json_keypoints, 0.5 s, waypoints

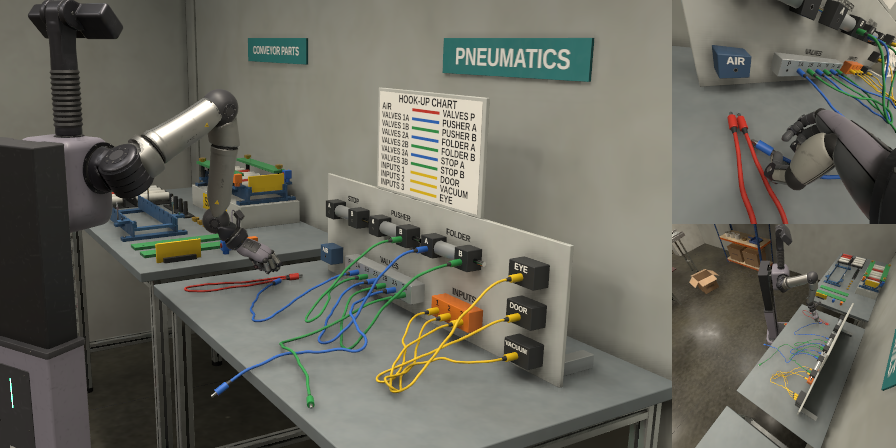R 425 -303 892, 50 2 -87, 4 -100 0, 10, tips 15 23 90, 14 56 92, 5 37 63, -8 34 55. Base. Camera -1214 -1454 1488, 84 49 -23, 50 -87 1
{"arm": {"points": [366.0, -305.2, 996.3, 425.0, -287.5, 892.2, 426.0, -317.8, 892.0], "thumb": [14.5, 23.2, 90.4], "index": [14.4, 55.6, 91.7], "middle": [5.5, 36.8, 62.6], "ring": [-8.4, 33.9, 55.4]}, "base": [0.0, 0.0, 0.000]}

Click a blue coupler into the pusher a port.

{"arm": {"points": [384.7, -318.0, 960.8, 444.1, -301.4, 856.7, 444.9, -331.8, 856.8], "thumb": [14.5, 23.4, 90.4], "index": [14.3, 55.5, 92.0], "middle": [5.5, 36.8, 62.0], "ring": [-8.4, 34.0, 55.5]}, "base": [0.2, 0.0, 0.000]}
